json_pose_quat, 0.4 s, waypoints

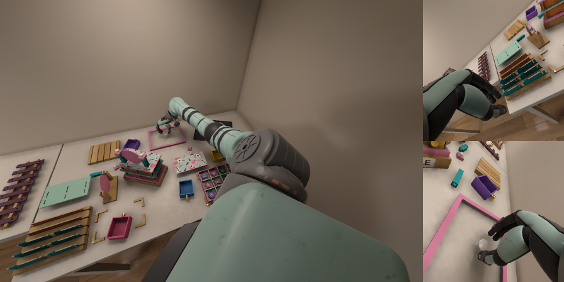R 573 -444 46, 0 0 -100, 86 50 0, 31, tips 13 17 105, 17 61 105, 3 61 105. L 423 238 195, 0 0 -100, -93 38 0, 14, tips 13 -26 105, 17 -52 106, 3 -52 106. Base. Head -59 46. Camera 66 -70 637, 31 -59 -75, -85 -52 5
{"right": {"position": [0.573, -0.444, 0.046], "rotation": [0.000, -0.498, -0.867, 0.001], "gripper": 0.031, "thumb": [0.013, 0.017, 0.105], "index": [0.017, 0.061, 0.105], "middle": [0.003, 0.061, 0.105]}, "left": {"position": [0.423, 0.238, 0.195], "rotation": [0.002, -0.558, 0.830, 0.000], "gripper": 0.014, "thumb": [0.013, -0.026, 0.105], "index": [0.017, -0.052, 0.106], "middle": [0.003, -0.052, 0.106]}, "base": [0.000, 0.000, 0.000], "head": [-1.024, 0.810]}

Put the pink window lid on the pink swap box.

{"right": {"position": [0.572, -0.442, 0.027]}, "left": {"index": [0.017, -0.053, 0.106]}, "head": [-1.023, 0.810]}
